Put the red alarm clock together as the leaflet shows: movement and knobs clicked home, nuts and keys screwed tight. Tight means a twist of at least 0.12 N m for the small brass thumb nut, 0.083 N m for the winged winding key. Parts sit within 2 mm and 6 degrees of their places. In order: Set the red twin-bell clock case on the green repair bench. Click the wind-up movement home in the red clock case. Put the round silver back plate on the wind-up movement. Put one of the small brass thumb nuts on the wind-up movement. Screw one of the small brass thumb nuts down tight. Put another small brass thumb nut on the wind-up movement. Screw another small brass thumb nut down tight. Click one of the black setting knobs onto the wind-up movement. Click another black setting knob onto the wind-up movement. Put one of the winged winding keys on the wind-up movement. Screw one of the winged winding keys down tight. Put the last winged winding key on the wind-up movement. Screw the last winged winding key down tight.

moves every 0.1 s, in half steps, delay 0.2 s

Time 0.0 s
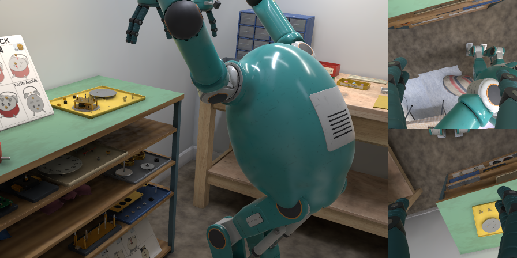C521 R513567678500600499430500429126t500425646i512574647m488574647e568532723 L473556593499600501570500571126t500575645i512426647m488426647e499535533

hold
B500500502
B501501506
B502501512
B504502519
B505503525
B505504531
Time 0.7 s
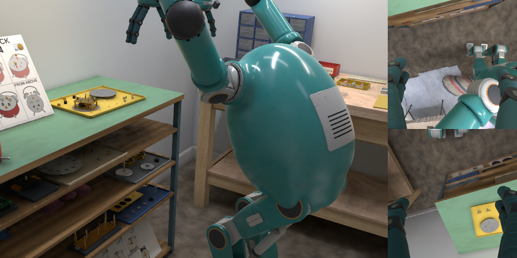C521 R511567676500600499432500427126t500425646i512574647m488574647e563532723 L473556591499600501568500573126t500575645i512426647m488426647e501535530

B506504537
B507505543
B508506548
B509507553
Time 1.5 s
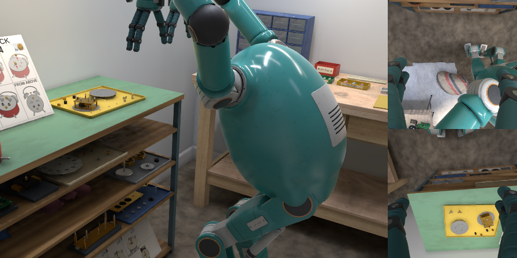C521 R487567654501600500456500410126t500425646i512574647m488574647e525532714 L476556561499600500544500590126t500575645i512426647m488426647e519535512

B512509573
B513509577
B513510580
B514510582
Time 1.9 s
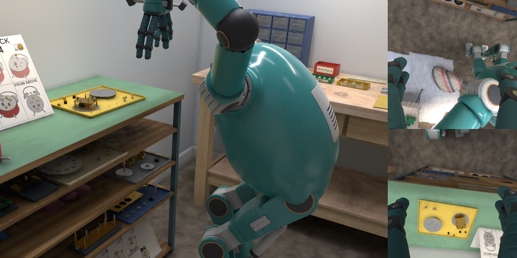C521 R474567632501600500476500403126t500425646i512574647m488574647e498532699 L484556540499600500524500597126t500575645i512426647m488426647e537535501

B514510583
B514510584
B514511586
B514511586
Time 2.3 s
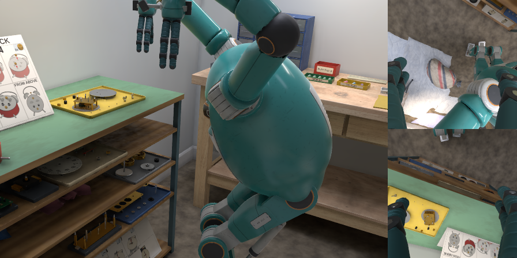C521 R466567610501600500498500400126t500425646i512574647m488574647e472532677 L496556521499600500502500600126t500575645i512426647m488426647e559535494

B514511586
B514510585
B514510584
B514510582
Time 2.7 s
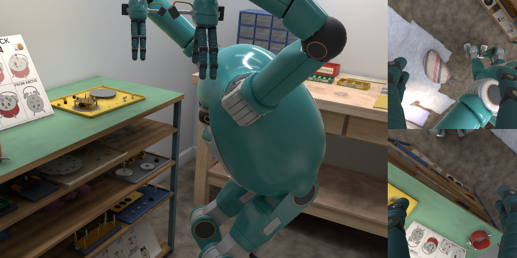C521 R464567577501600500527500404126t500425646i512574647m488574647e452532647 L518556501499600500473500596126t500575645i512426647m488426647e583535493

B513510579
B513510577
B513509575
B512509571
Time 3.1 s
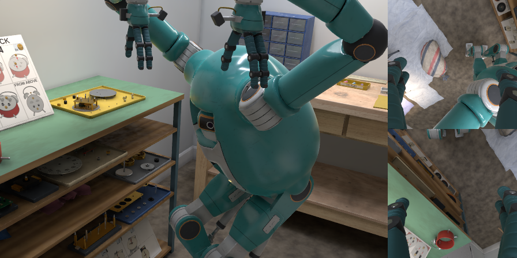C521 R470567551501600500549500413126t500425646i512574647m488574647e441532616 L540556489499600500451500587126t500575645i512426647m488426647e605535497

B511508567
B510508563
B510507559
B509506554
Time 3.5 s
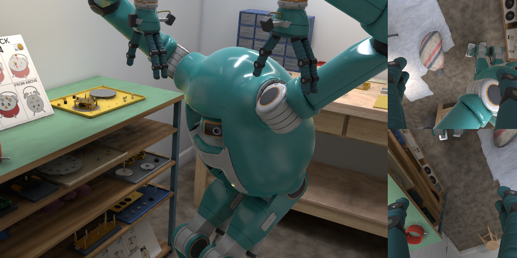C521 R479567530501600500566500425126t500425646i512574647m488574647e438532588 L560556484499600500434500575126t500575645i512426647m488426647e622535505

B508505549
B508505543
B507505538
B506504532
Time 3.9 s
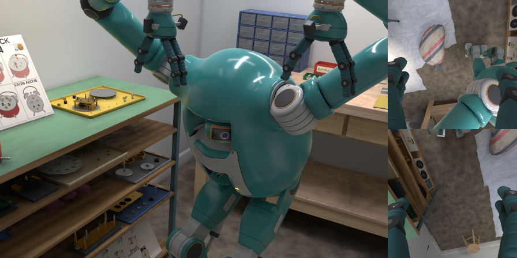C521 R488567516500600500577500436126t500425646i512574647m488574647e439532567 L576556483499600499423500564126t500575645i512426647m488426647e634535513

B504503526
B503502520
B502501513
B501501507
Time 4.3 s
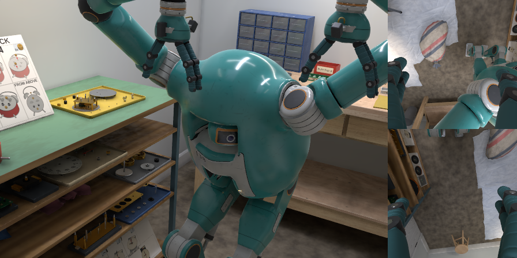C521 R495567509500600501582500442126t500425646i512574647m488574647e441532556 L584556483499600499418500558126t500575645i512426647m488426647e640535518

hold
hold
hold
hold
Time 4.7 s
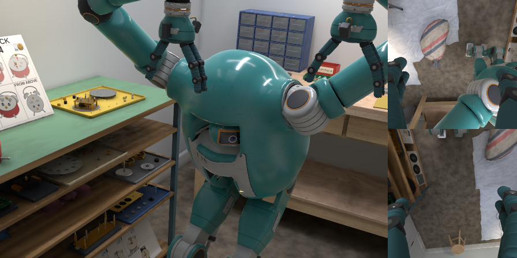C521 R496567508500600500582500443126t500425646i512574647m488574647e442532554 L586556483500600499418500557126t500575645i512426647m488426647e641535519

hold
hold
R471500506500504500500
R440500514500510500500
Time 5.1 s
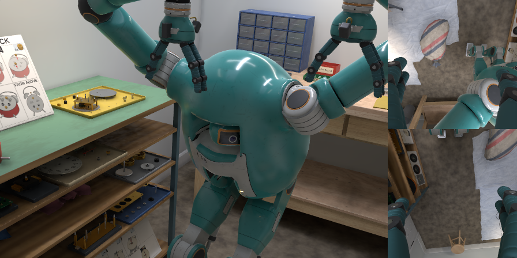C521 R496567508501600500582500443126t500425646i512574647m488574647e441532554 L585556483500600499418500557126t500575645i512426647m488426647e641535519

R413500521500516500500
R400500523500518500500e442516557
R392500524500522500500e443516563
R390500526500524500500e450518562
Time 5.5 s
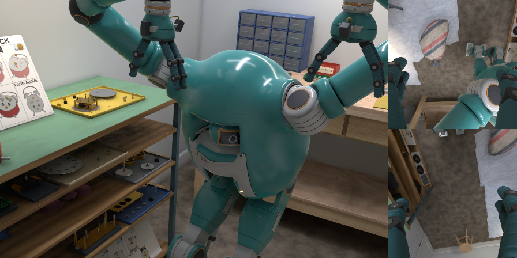C521 R476567512501600500575499434126t500425646i512574647m488574647e431535563 L585556483500600499418500557126t500575645i512426647m488426647e641535519

R388500526500526500500e454522561
R390500524500526502500e462520558
R390500524500528502500
R390498526502530500500
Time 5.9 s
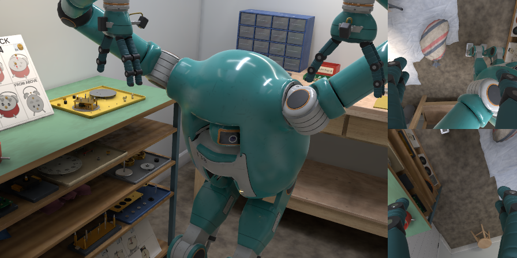C521 R455567517501600500563499422126t500425646i512574647m488574647e420539577 L585556483499600499418500557126t500575645i512426647m488426647e641535519

R390500526502530500500
R388500526500532502500
R390500524500532502500
R390500524500532500500
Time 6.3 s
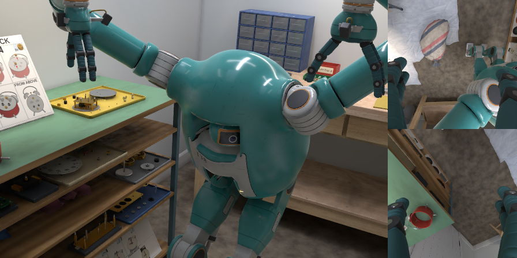C521 R427567524501600500540500408126t500425646i512574647m488574647e415544587 L585556483500600499418500557126t500575645i512426647m488426647e641535519

R392500526500532500500
R392500526500532502500
R392498524500532502500
R392498524500532502500
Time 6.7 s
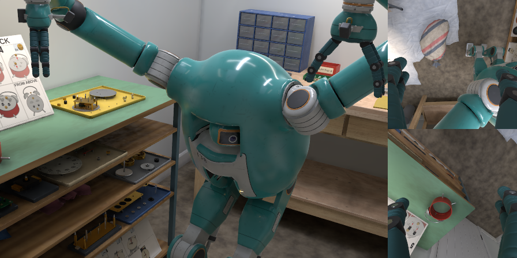C521 R406567528501600500520500402126t500425646i512574647m488574647e414544594 L585556483500600499418500557126t500575645i512426647m488426647e641535519

R390500524500532502500
R390502522500532502500
R392508522500532500500
R398520521500530502500e503502458
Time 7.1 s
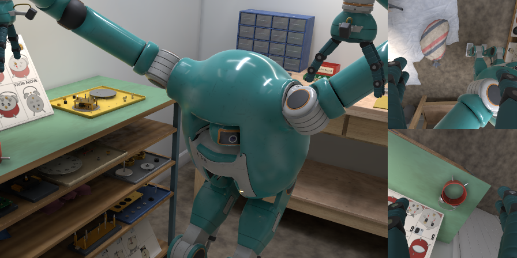C521 R382567534501600500496500400126t500425646i512574647m488574647e414543592 L585556483500600499418500557126t500575645i512426647m488426647e641535519

R424554514502528502500e494516483
R451586508502528502500
R475604503500528502500
R490612499500526502500
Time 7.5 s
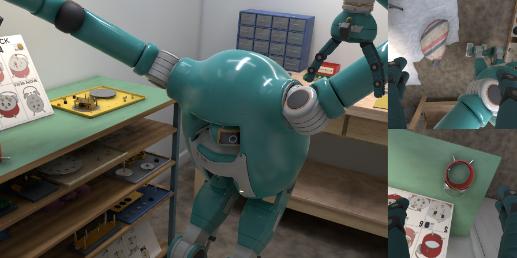C521 R366578538501600500474501403126t500425646i512574647m488574647e413547588 L586556483500600499418500557126t500575645i512426647m488426647e641535519

R499612496500524502500
R500610498500522500500e487532535
R500598500498520500500e490524527
R500584500498516500500
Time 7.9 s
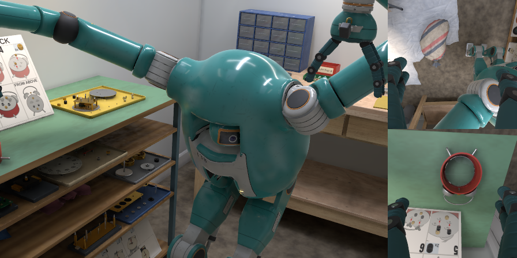C521 R365605538500600501455501411126t500425646i512574647m488574647e408556597 L585556483500600499418500557126t500575645i512426647m488426647e641535519

R500562498498510500500
R500542498500506500500
R500520500
R500506500
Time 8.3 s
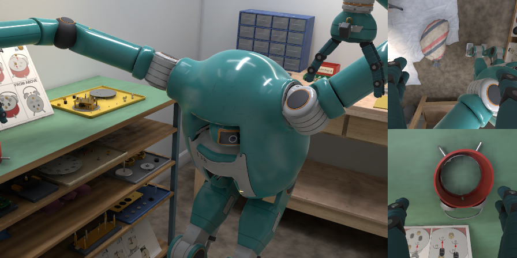C521 R365617538500600500449500414126t500425646i512574647m488574647e407560599 L585556483500600499418500557126t500575645i512426647m488426647e641535519

hold
hold
R503502478500496500500
R505506460500494500500
R504518466500494500500
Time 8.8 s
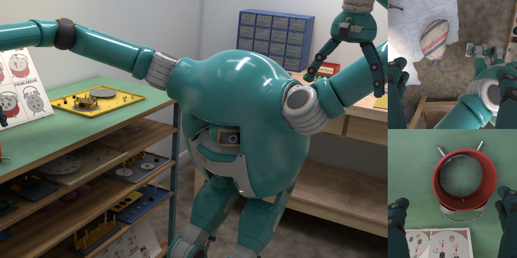C521 R365618538500600500449500414126t500425646i512574647m488574647e407560598 L585556483500600499418500557126t500575645i512426647m488426647e641535519

R502528484500494500500
R499534496
R500534498
R500530500
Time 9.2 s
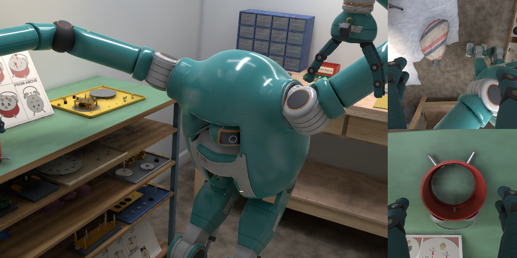C521 R365622532500600500453500412126t500425646i512574647m488574647e407562594 L585556483500600499418500557126t500575645i512426647m488426647e641535519

R500524500
R500516500
hold
hold
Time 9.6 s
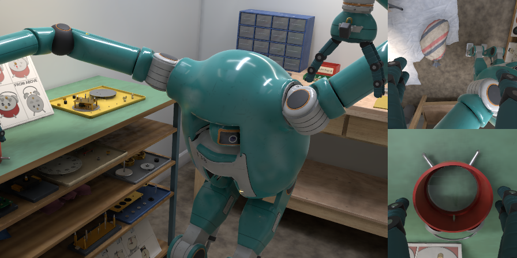C521 R365628532500600500453500412126t500425646i512574647m488574647e406564594 L585556483500600499418500557126t500575645i512426647m488426647e641535519

hold
Rt500508500i500492500m500492500
Rt500512500i500488500m500488500
Rt500511500i500489500m500489500
Rt500509499i500490499m500490499
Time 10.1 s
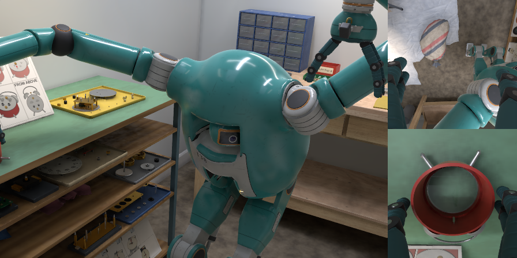C521 R365628532500600500453500412113t500434646i512564647m488564647e406564594 L585556483500600499418500557126t500575645i512426647m488426647e641535519

Rt500507500i500490500m500490500
Rt500501500i500501500m500501500
Rt500507503i500494502m500494502
Rt500519504i500486502m500486502
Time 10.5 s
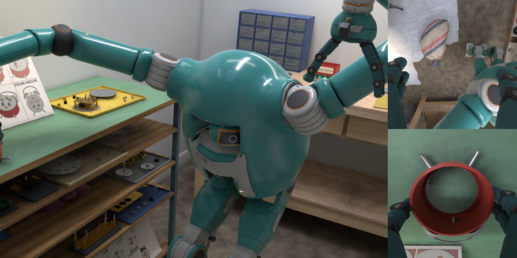C521 R365628532500600500453500412106t500437645i512559646m488560646e406564594 L585556483500600499418500557126t500575645i512426647m488426647e641535519

Rt500528503i500477502m500477502
hold
Rt500530500i500475500m500475500
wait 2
Ri500476500m500476500
hold
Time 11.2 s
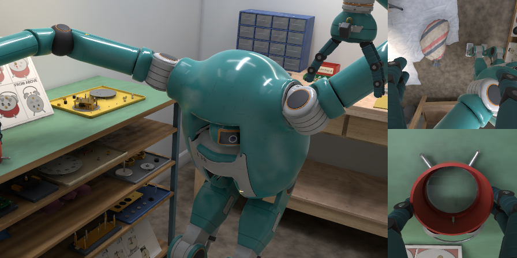C521 R365628532500600500453500412103t500438646i512558647m488558647e406564594 L585556483500600499418500557126t500575645i512426647m488426647e641535519

R500488500e504488501
R500464500
R522448503
R555448511
R585458515
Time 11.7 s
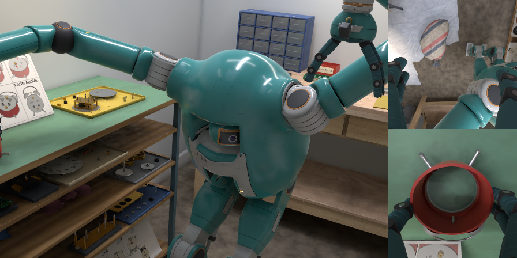C521 R369621532500600500453500412103t500438646i512558647m488558647e407561595 L585556483500600499418500557126t500575645i512426647m488426647e641535519

R605474518
R615486519500500500500
R616488521
R616488521
